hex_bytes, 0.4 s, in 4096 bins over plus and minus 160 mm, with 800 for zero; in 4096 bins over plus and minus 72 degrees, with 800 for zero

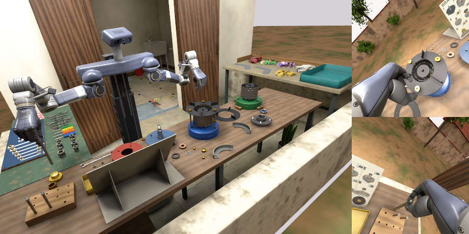R -580 405 649, 0 100 1, 32 1 -95, 0, tips 15 38 124, 16 58 125, 6 45 63, -10 43 56, -22 41 51. L 114 486 1309, 0 100 1, -45 -1 89, 16, tips 15 -25 124, 15 -68 126, 6 -44 75, -10 -40 66, -22 -39 60. Base. Camera 782, -4 47 88, 100 9 0

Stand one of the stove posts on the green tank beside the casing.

8287ED7E87FE7FC800FFB8008008008008008008008008008008008008008008007D980C80C800800800D62800800800800800800800800800800800800800800800715CD9804
